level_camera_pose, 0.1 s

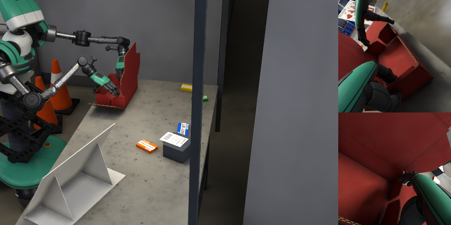R -345 1217 2199, 8 100 -1, 95 -8 -31, 96, tips 15 -25 115, 21 119 116, 4 121 117, -13 120 114, -29 116 93. L -273 1236 2417, 17 98 -4, 21 1 98, 9, tips 16 -36 123, 23 -60 125, 6 -60 125, -10 -41 61, -21 -40 55. Base. Camera 2071, 0 52 85, 100 0 0
R414804800508600499595492469096t500500500i500500500m500500500r500500500l500500500 L432809854517598496521501598009t500500500i500500500m500500500r500500500l500500500 B500500500

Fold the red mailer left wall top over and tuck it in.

R413806800505600500595495469096t500504502i500498501m500496501r500498501l501498502 L432809854516598490521506598000t502486495i499509497m499512495r500499500
